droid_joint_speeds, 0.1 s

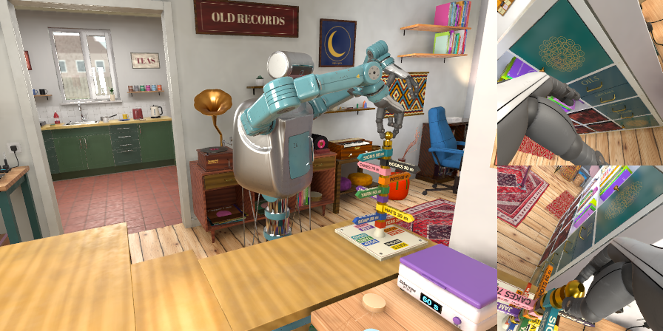R joints 120 41 -96 95 104 -63 10, 511 -122 387, 0 0 -100, 69 72 0, 12, tips 16 28 124, 15 65 125, 7 44 66. L joints 125 48 -77 101 87 -99 52, 468 229 495, 0 0 -100, -100 0 0, 96, tips 15 12 123, 21 -106 124, 4 -106 125. Torso joints 384. Base. Camera 716 -1180 559, -58 77 -26, 80 59 -3

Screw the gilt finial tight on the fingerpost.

[0.53, -0.33, -0.50, 0.34, -0.79, -0.45, 2.56, 1.00, 0.000, 0.000, 0.000, 0.000, 0.000, 0.000, 0.001, 0.005, -0.016, 0.02, -0.01, 0.01, 0.00, 0.01, -0.02, 0.01, 0.00, 0.000, 0.000, 0.000, 0.000, 0.000, 0.000, 0.000, 0.000, 0.000, -0.005, 0.000, 0.000, 0.00]
